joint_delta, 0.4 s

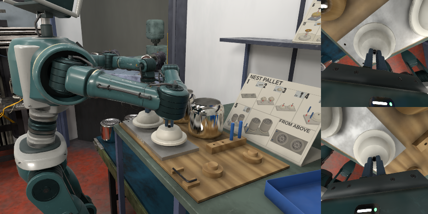R joints 75 43 -77 109 -100 96 13, 429 -166 113, -1 -1 -100, 79 -62 0, 11. L joints 81 21 -85 99 -98 93 32, 428 33 113, -1 0 -100, -71 -70 0, 11. Torso joints 458. Base. Camera -56 -995 497, 45 84 -31, 88 -47 0

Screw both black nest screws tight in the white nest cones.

R493499509499498504640515 L500500500500500500495511 B500500500
